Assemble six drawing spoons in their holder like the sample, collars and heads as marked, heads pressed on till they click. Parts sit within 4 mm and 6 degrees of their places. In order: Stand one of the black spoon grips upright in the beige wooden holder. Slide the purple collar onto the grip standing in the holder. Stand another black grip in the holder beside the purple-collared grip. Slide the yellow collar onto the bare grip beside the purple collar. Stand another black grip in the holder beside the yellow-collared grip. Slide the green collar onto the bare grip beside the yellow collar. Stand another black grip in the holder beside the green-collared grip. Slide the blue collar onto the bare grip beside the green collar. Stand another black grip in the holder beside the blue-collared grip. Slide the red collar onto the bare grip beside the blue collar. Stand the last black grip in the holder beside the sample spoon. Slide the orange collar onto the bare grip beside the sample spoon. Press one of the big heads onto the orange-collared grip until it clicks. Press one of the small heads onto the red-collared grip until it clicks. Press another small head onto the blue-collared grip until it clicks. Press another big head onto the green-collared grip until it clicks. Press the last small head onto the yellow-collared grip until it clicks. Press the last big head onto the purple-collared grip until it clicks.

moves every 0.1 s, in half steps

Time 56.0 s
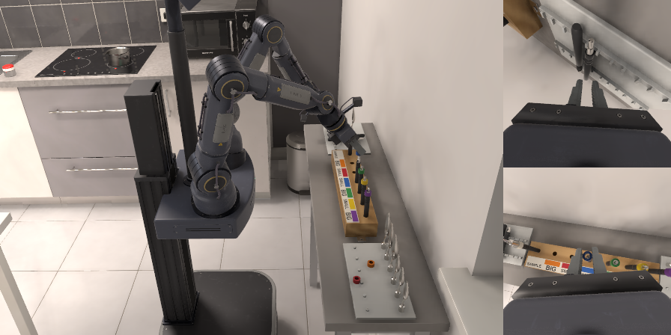C531 R574686578560579514522500402018e477606537 L581715674573556459503556583017e506615674

R499498496 L499498496
L499498496
hold
R496500499
hold
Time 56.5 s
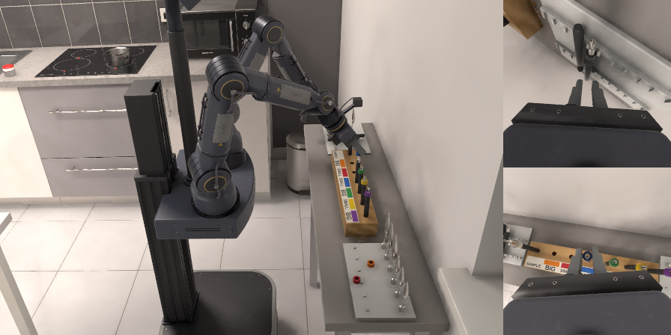C531 R574687577560579514522500402018e477606536 L581715673573556459503556583017e506615673

L498500498
R498506500 L498508491500500502500
R500514502500500502500 L497520485
R500520502 L499524484
R498522500 L499520485
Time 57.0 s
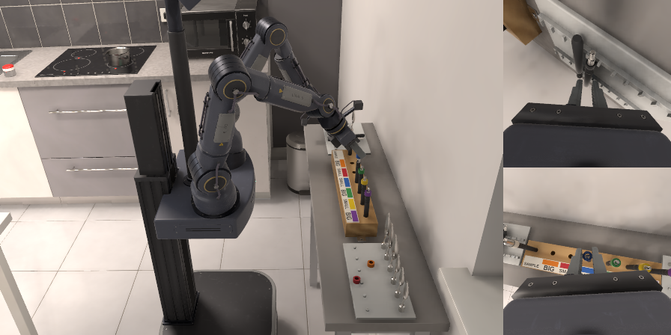C531 R574690577559579513522500402018e478606537 L581719671572556459503556583017e508617672

R496524499 L498514489
R496522499 L498510491
R498512500 L497506493
hold
hold
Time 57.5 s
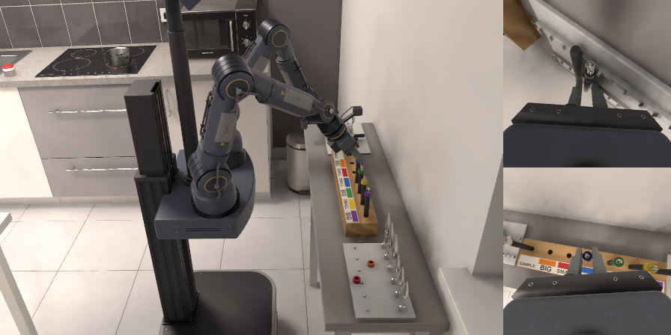C531 R574694577559579513522500402018e480606538 L581721669572556459503556583017e510618672

R498498500500500500513 L498498500502502500483
hold
L500498500500500500500
hold
hold
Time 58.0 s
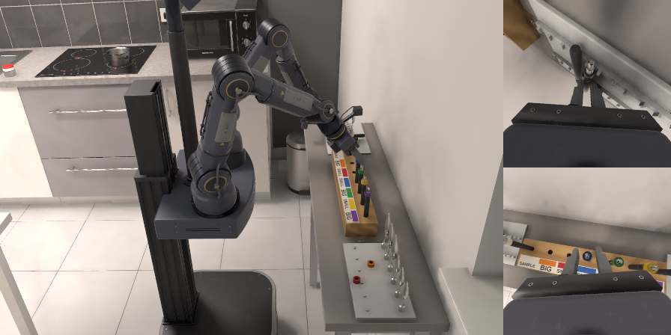C531 R574694577559579513522500402031e480606538 L581721669572557459503556583012e510618672

hold
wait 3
R488486498 L498482500
R477476493 L496468499498498500500
R464474474 L489460494491492504500
R459482453 L482462486484484511500
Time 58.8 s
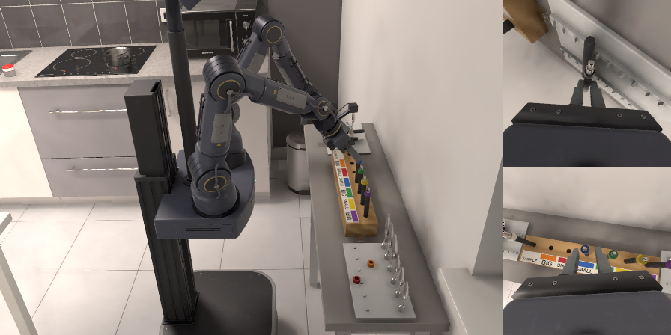C531 R570690575559579513522500402031e475605536 L581716669572556459501558581012e505615672

R460496425 L476464477478478516500
R462510405 L469468469476476518500
R468520396 L468472465474476517500e447474498
R472524394 L469476463474474517500
R477526391 L470478459474474517500
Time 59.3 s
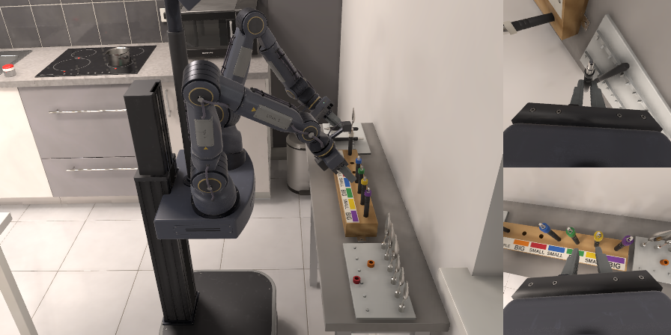C531 R561694549559579514521501402031e462606529 L573708660572559463472573562012e491608673

R483526392500502500500 L468480457474476517500
R487526391498512500500 L470482457474476517500
R490528390498522500500 L474482458474476517500
R490530386498530500500 L474484456474474517500
R490530386500532500500 L475484452474474517500
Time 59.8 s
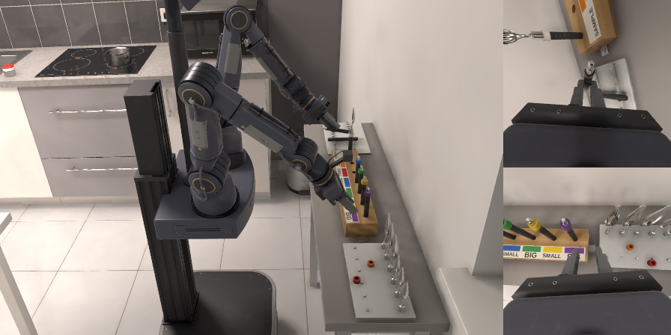C531 R559701520561579503505500400031e461606527 L566704649571562465449578535012e479605675

R490530386500532500500 L477486451474474517500
R492530386498532500500 L479486451474476517500
R494530389498530500500 L483486452474476517500
R494530391498530498500 L486488450474476515500
R491534392500532498500 L488488449474476515500
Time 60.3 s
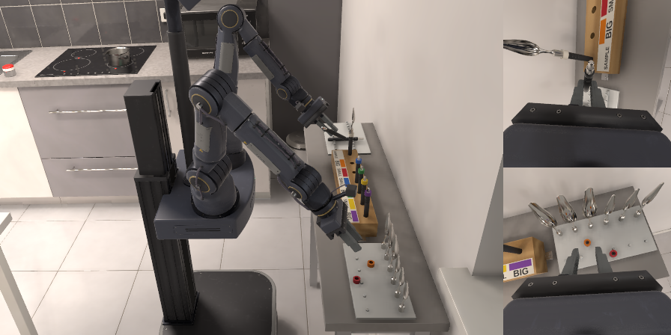C531 R557709491560579486477500403031e469609522 L562701635569564466433574503012e474603675

R490538398500530500500 L488488449474474517500
R491536425498524500500 L492488449474474517500
R492530458498516500500 L496488448474476517500
R495516483 L499490447474474517500
L500490449474474517500
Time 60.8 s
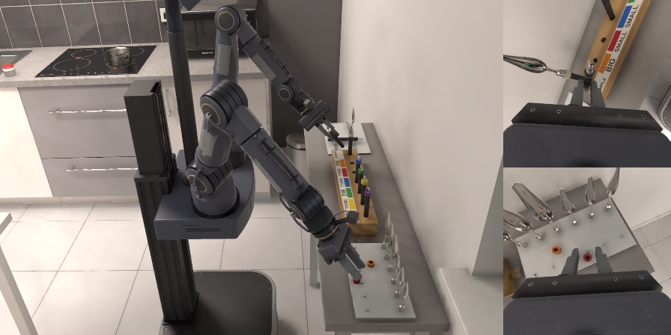C531 R556717476557579477462500407031e475614516 L561698621566567466425559470012e474602666

R498498502 L502490449474476515500
L506490450474476517500
L510492451474474517500
L510492449474474517500
L514492450474476515500
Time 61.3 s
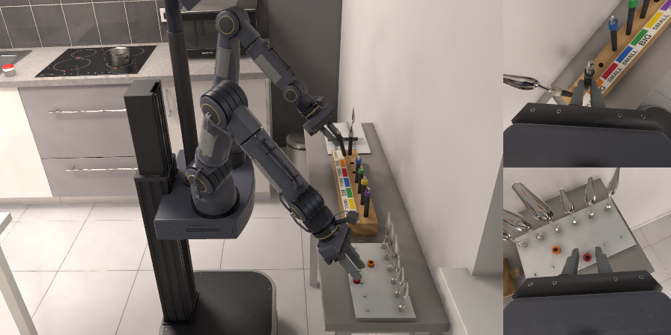C531 R556717476557579477462500407031e475614516 L563696609563569466427539444012e476602656

L518492453474476515500
L519494455474476517500
L521496455474474517500
L523500456472474517500
L524502460475478513500e524512462
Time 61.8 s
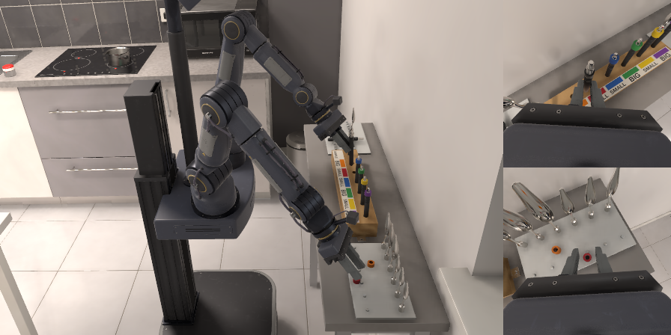C531 R556717476557579477462500407031e475614516 L570696595561570463440510420012e481604647

L520506473482482511500e520510469
L511508484486488507500e518508483
L503506496493494505500e511504496
L498502502498498502500
hold
